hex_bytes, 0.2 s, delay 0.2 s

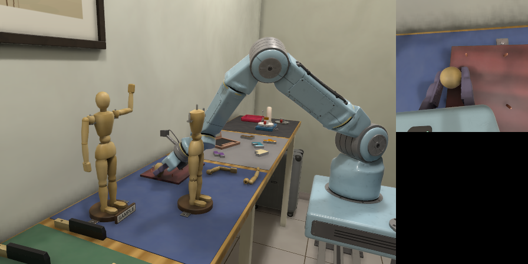R -123 369 961, -75 64 17, 22 0 97, 32. Base. Camera 1223, 0 24 97, 100 -2 0

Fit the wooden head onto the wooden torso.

8277FA7E0800800800FFF800800800
